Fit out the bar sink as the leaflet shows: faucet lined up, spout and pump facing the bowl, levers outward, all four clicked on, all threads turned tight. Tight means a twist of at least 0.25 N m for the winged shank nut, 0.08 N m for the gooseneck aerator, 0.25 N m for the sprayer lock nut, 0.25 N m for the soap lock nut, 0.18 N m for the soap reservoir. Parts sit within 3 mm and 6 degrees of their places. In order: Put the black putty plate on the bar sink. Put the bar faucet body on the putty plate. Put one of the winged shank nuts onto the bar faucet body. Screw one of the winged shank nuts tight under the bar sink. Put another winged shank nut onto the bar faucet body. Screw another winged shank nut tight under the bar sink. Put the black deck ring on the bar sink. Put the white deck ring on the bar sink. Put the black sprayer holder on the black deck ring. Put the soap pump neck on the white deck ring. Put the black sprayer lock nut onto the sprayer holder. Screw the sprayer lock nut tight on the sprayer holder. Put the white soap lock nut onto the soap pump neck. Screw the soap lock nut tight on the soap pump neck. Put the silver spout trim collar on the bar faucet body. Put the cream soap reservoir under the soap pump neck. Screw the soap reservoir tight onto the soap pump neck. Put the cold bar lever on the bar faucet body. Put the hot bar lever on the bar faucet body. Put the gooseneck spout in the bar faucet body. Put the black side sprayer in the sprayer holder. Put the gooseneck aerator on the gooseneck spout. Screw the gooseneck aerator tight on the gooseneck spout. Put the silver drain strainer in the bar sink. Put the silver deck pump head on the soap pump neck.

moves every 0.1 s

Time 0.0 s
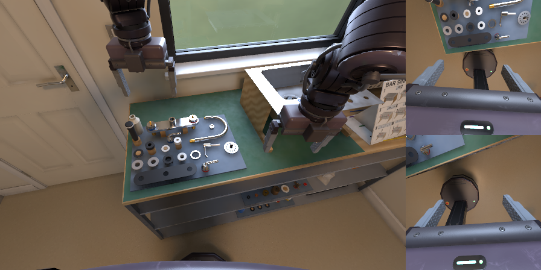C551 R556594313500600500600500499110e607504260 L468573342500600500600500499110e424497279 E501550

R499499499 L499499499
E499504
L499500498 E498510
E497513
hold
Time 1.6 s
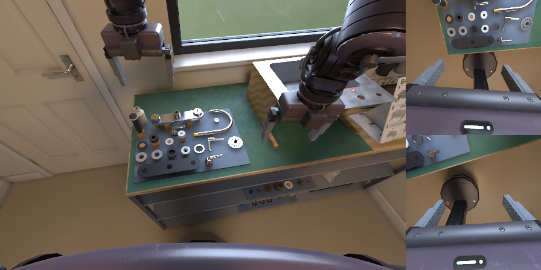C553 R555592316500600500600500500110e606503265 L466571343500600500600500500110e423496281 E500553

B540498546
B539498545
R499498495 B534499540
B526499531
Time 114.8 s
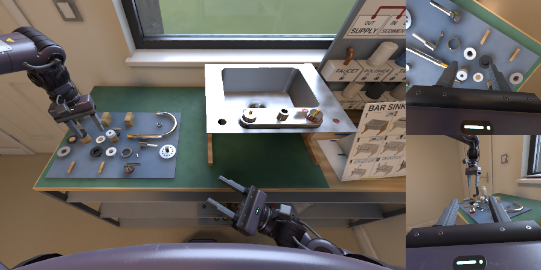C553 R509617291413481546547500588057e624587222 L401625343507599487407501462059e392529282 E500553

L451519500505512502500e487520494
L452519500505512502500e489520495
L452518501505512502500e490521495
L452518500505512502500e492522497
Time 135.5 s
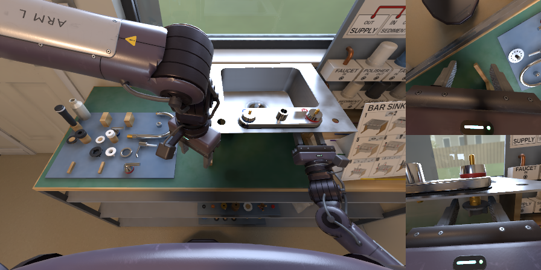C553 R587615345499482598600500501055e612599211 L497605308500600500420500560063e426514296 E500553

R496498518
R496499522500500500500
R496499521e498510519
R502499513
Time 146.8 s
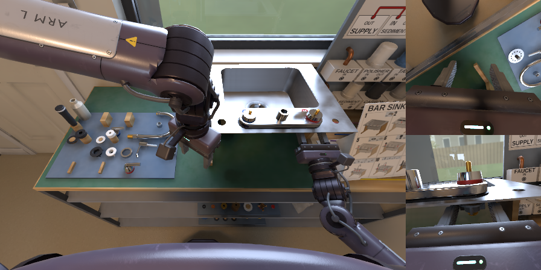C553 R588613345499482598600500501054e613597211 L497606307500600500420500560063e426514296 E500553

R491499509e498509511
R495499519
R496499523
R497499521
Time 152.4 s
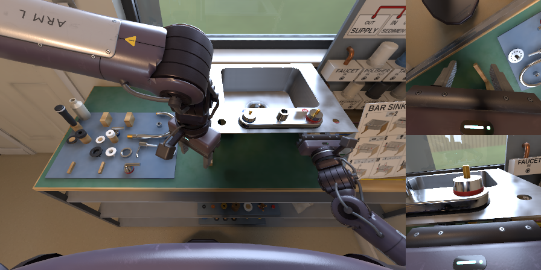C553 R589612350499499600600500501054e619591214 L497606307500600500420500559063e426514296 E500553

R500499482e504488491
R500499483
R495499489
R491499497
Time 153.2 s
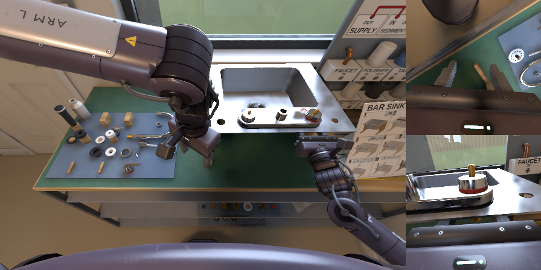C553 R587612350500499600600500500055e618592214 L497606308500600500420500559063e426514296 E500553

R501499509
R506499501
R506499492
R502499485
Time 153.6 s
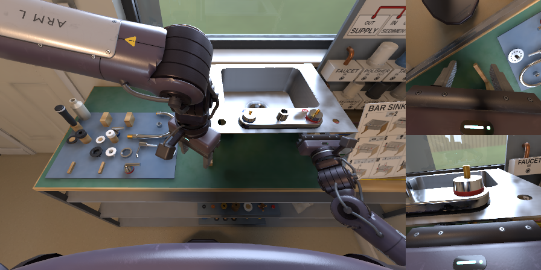C553 R589612349499499600600500501054e619591214 L497606307500600500420500559063e426514296 E500553

R500499482
R499499483
R495499489e502495497
R491499497e500503503
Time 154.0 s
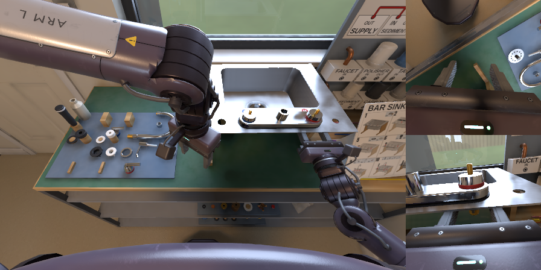C553 R588612344499499600600500501054e620587211 L497606308500600500420500560063e426514296 E500553

R493498506
R496499512
R496499509
hold
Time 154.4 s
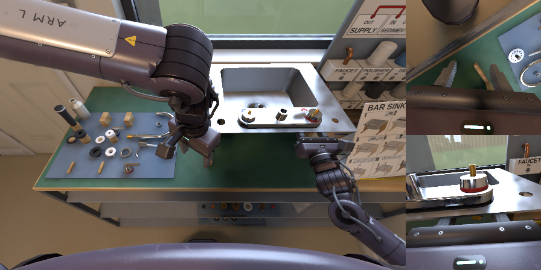C553 R587612347500499600600500500055e619591213 L497605308500600500420500559063e426514296 E500553

hold
hold
R498499506
R498499512
R502498510
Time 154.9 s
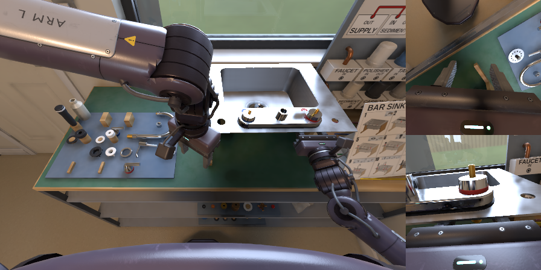C553 R587612350500499600600500500055e618592215 L497605308500600500420500560063e426514296 E500553

R506499502
R505499493
R502499484
R501499481
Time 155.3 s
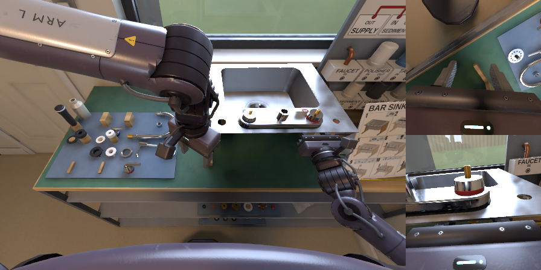C553 R589612348499499600600500501054e620589213 L497605307500600500420500559063e426514296 E500553

R500499482
R494499489
R490499498
R492499507
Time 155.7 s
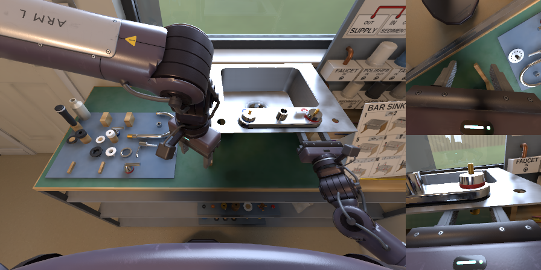C553 R587612344499499600600500501054e619589210 L497605308500600500420500560063e426514296 E500553

R496498513e501507513
R496499516
R497499516
R503498509
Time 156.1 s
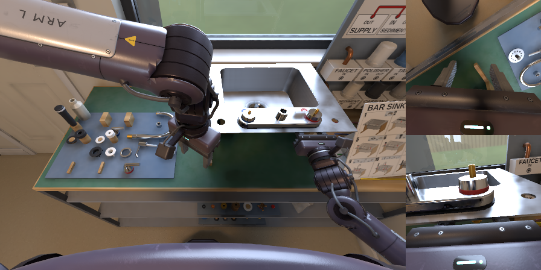C553 R587612350500499600600500500055e618592215 L497606308500600500420500559063e426514296 E500553

R506498501
R506499492
R502499485
R501499481
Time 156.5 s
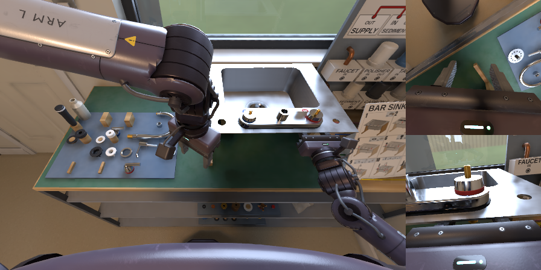C553 R589612349499499600600500501054e620589213 L497606307500600500420500559063e426514296 E500553

R500499482
R494499489
R490499497
R492499507
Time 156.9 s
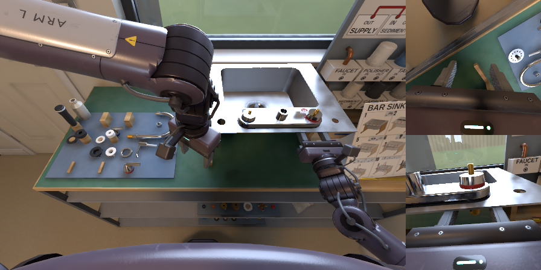C553 R587612344499499600600500501054e619588211 L497605308500600500420500560063e426514296 E500553

R496499514
R496499516
R497499515e502505515
R503499509e504499510
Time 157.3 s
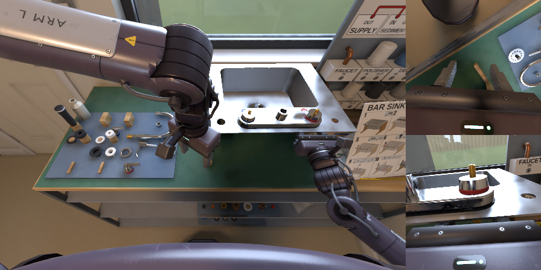C553 R587612350500499600600500500055e618592215 L497606308500600500420500559063e426514296 E500553

R506499502e504495502
R506498492e504492495
R502499484
R501499481
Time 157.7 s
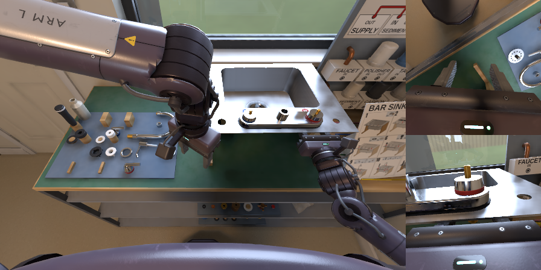C553 R589612348499499600600500501054e620589213 L497605307500600500420500559063e426514296 E500553

R500499482
R494499490
R490498498
R492499507
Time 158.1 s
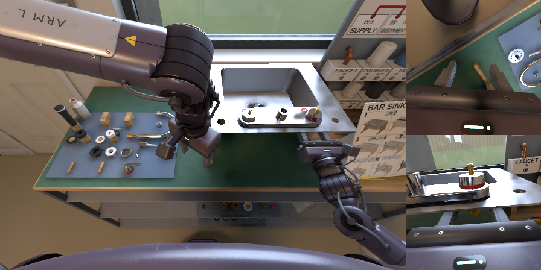C553 R587612344499499600600500501054e619588211 L497605308500600500420500560063e426514296 E500553

R496499513
R497499516
R498499515
R501499509
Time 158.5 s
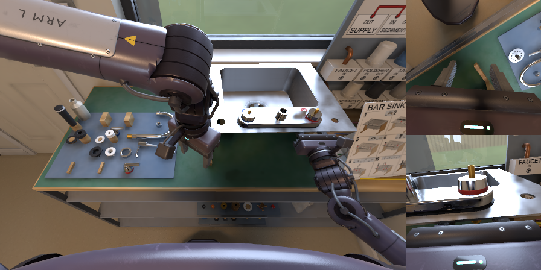C553 R587612351500499600600500500054e618592215 L496605308500600500420500559063e425514296 E500553

R506499501
R506499492
R502499484
R500499481e504487491
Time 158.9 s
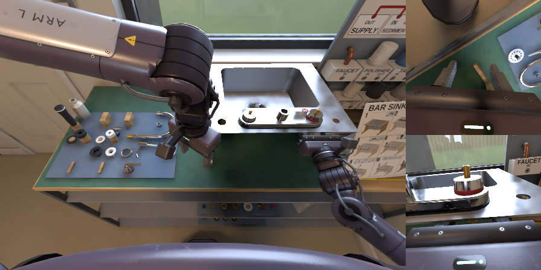C553 R589612348499499600600500501054e620589213 L497605307500600500420500560063e426514296 E500553

R499499483e504488492
R497499490e500497495
R495498496
hold
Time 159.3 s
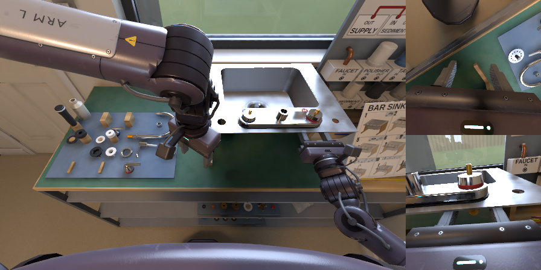C553 R588612344499499600600500501054e620587211 L497605308500600500420500560063e426514296 E500553

hold
R498499499
hold
R499499500
R499500504505500500500
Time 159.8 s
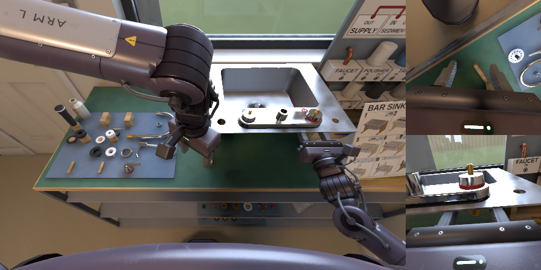C553 R588612344499498600600500501054e620587211 L497605308500600500420500560063e426514296 E500553

R500500508510500500500
R500501510512500500500
R499501509512501500500
R499500505507506499500
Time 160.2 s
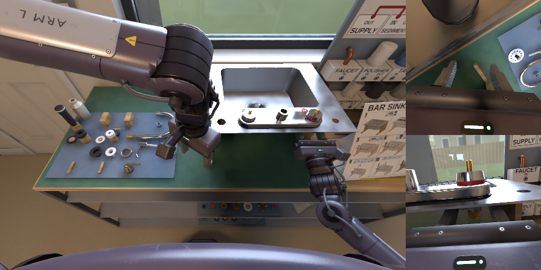C553 R588613349501481598600500499054e613598214 L497605308500600500420500559063e426514296 E500553

R501499500502513499500
R502498498501516500500
R502499498500516500500
R502499498500516500500
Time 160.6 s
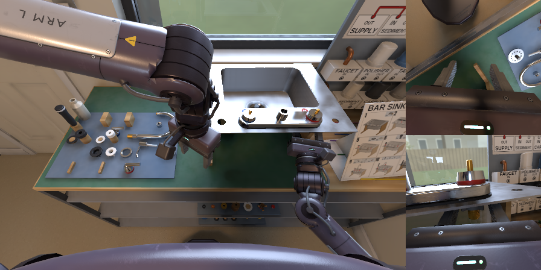C553 R589613349524480595597500475054e603609215 L497605308500600500420500560063e426514296 E500553

R502499498500516500500
R502500498500516500500
R502499498500515500500
R502499497500515500500
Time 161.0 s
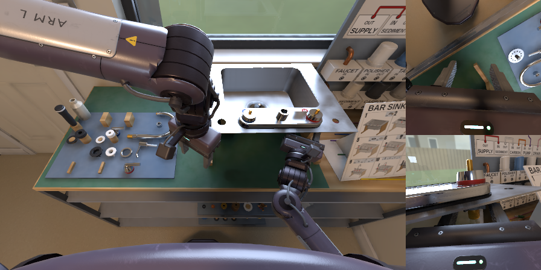C553 R591613348546480587588499453054e589619219 L497605307500600500420500559063e426514296 E500553

R501499497500515500500
R500499498500509500500
hold
hold
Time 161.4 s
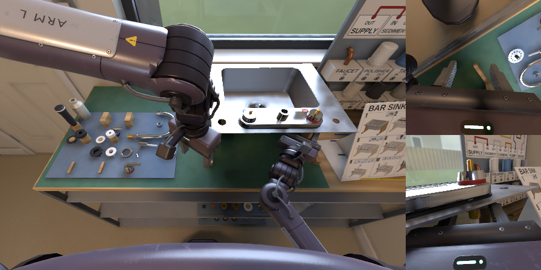C553 R591613348555480581583499444054e581623223 L497606307500600500420500560063e427514296 E500553

R500499498501500500494
hold
hold
hold
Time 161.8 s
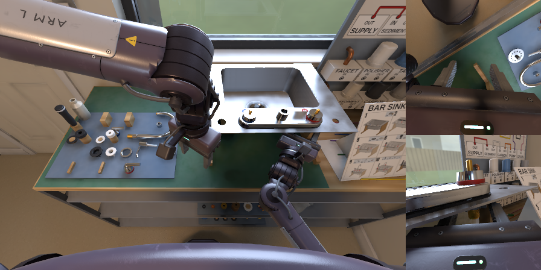C553 R591613348555480581583500444053e581623223 L497605307500600500420500560063e426514296 E500553

hold
R500499499500500500494
hold
R499499499500500500494
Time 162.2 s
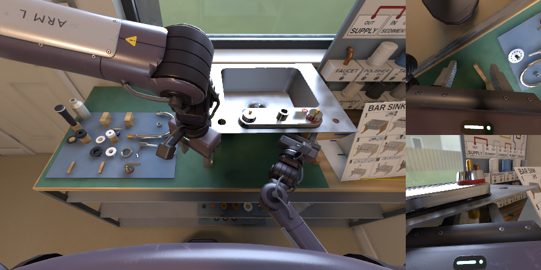C553 R591613348555480581583500444043e581623223 L497605307500600500420500560063e426514296 E500553

hold
R499499499500500500494
R499499499500499500500
R499499500500493500500
R498499501500486500500e532485489
